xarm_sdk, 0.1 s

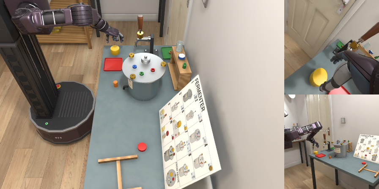R 461 20 842, -1 5 -100, 99 13 0, 69, tips 13 -1 105, 20 80 105, 5 80 105, -8 34 56, -18 33 50. Base. Camera 611 -1159 1722, 1 65 -76, 100 -1 1
arm.set_servo_cartesian([461.4, 20.3, 842.3, 179.9, -2.9, 97.7])
arm.set_gripper_position(726)
arm.move_thumb(12.6, -1.3, 104.7)
arm.move_index(19.6, 79.9, 105.4)
arm.move_middle(5.0, 80.2, 105.0)
arm.move_ring(-8.2, 33.6, 56.0)
arm.move_little(-18.0, 32.7, 49.9)
base.move(0.0, 0.0, 0.0)

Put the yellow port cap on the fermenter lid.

arm.set_servo_cartesian([460.5, 22.2, 822.8, 179.9, -0.4, 100.2])
arm.set_gripper_position(720)
arm.move_thumb(12.6, -1.0, 104.2)
arm.move_middle(5.0, 80.0, 105.0)
arm.move_ring(-8.2, 34.4, 55.5)
arm.move_little(-17.4, 32.7, 49.3)
base.move(0.1, -0.2, 0.0)
